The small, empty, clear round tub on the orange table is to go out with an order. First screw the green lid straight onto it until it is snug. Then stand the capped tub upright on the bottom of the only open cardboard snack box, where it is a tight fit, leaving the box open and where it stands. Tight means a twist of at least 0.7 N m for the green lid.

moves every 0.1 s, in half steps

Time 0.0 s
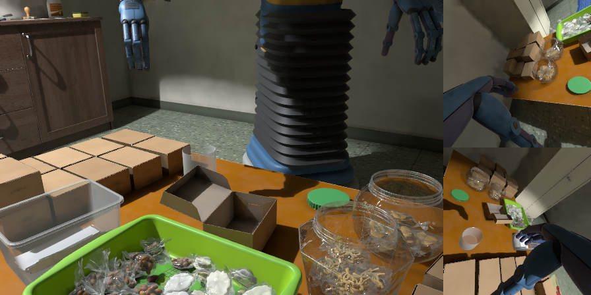C520 R451530498500600500519500402116t515473639i523611642m506611642r489611637e409410618 L604529479500600500481500598116t515527639i523389642m506389642r490388637e700516564

R501496502 L501496502
L491498502500500503500
L478502502499502506500
L458508503499502508500
L440510502500504513500
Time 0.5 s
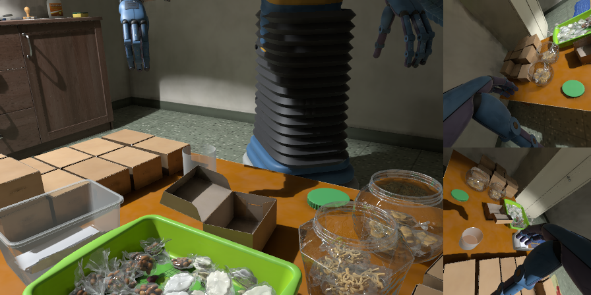C520 R451530498500600500519500402116t515473639i523611642m506611642r489611637e409410618 L597530479495600500483499598116t515527639i523389642m506389642r490388637e697518564

L423514503501506517500
L411518504499506521500e447532494
R501496504e490522500 L431516504498504517500
Re479540509 L468504502
Re474554513
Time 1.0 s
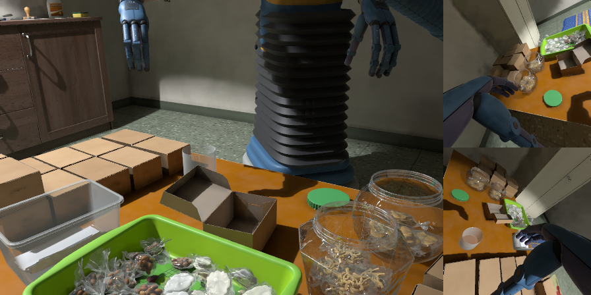C520 R451531498500600500519500402116t515473639i523611642m506611642r489611637e408413619 L581534479484599500486497599116t515527639i523389642m506389642r490388637e688524563

Re473558514
Re476558509
R503494500e478556510 L501496502
Re479556509
Re481556508
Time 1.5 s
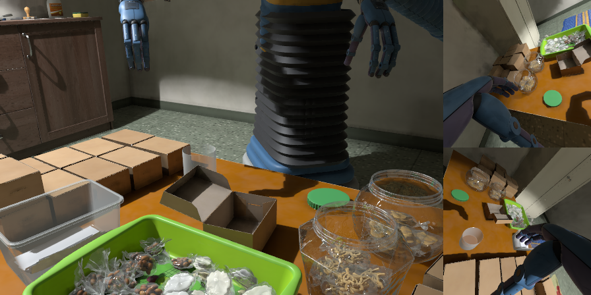C520 R451530498500600500519500402116t515473639i523611642m506611642r489612637e402425624 L581534479483599500486497599116t515527639i523389642m506389642r490388637e688524563

Re482552507
Re485550504
Re487548506
Re488550502 L497498502
R515492496500496500500 L466504502499502508500
